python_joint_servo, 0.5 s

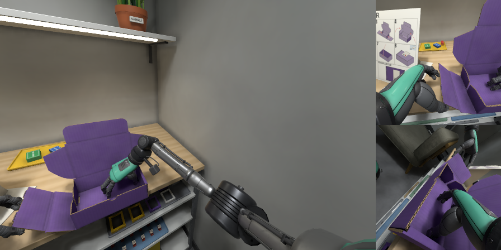R joints 63 10 -40 58 70 -78 -78, 611 -10 18, 21 5 -98, -17 99 2, 84, tips 15 -2 125, 23 97 126, 6 96 125, -10 40 66, -22 39 60. L joints 42 73 -45 117 45 -42 83, 552 242 84, 25 -51 -82, -93 -35 -7, 74, tips 14 -2 124, 24 -90 126, 6 -91 125, -10 -40 66, -21 -39 60. Torso joints 227. Base. Head -26 17. Camera 149 -41 491, 81 -42 -41, -43 -90 6
right.servo_j([1.101, 0.167, -0.690, 1.004, 1.229, -1.365, -1.359])
right.gripper.move(0.084)
right.move_thumb(0.015, -0.002, 0.125)
right.move_index(0.023, 0.097, 0.126)
right.move_middle(0.006, 0.096, 0.125)
right.move_ring(-0.010, 0.040, 0.066)
right.move_little(-0.022, 0.039, 0.060)
left.servo_j([0.732, 1.281, -0.777, 2.041, 0.788, -0.726, 1.440])
left.gripper.move(0.074)
left.move_thumb(0.014, -0.002, 0.124)
left.move_index(0.024, -0.090, 0.126)
left.move_middle(0.006, -0.091, 0.125)
left.move_ring(-0.010, -0.040, 0.066)
left.move_little(-0.021, -0.039, 0.060)
torso.move(0.227)
base.move(0.000, 0.000, 0.000)
head.move(-0.454, 0.299)

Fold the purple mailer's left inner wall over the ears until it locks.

right.servo_j([1.104, 0.161, -0.705, 0.987, 1.215, -1.365, -1.366])
right.gripper.move(0.083)
right.move_thumb(0.015, -0.002, 0.124)
right.move_index(0.028, 0.094, 0.125)
right.move_middle(0.006, 0.097, 0.125)
right.move_little(-0.021, 0.039, 0.060)
left.servo_j([0.837, 1.204, -0.803, 1.945, 1.062, -0.763, 1.151])
left.gripper.move(0.070)
left.move_thumb(0.016, -0.006, 0.124)
left.move_ring(-0.010, -0.041, 0.066)
left.move_little(-0.021, -0.040, 0.060)
